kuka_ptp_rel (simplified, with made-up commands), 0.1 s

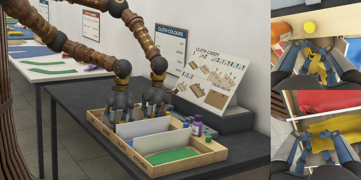R joints -72 57 107 105 -51 -90 -15, 558 -112 872, -5 10 -99, 91 -42 -8, 30, tips 0 -25 179, 28 0 179, 0 25 179, -27 0 179. L joints 2 82 -126 62 -80 61 36, 722 -21 872, -5 9 -99, 92 -39 -8, 0, tips 0 4 175, 28 0 179, -1 -14 179, -28 0 179. Torso joints 500. Base. Camera 628 -1692 1521, 0 96 -29, 100 1 3

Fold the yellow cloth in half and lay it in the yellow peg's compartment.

R: GRIP(30.0)
L: GRIP(14.6)
L: SET_thumb({thumb_x 0.0, thumb_y 3.0, thumb_z 0.0})
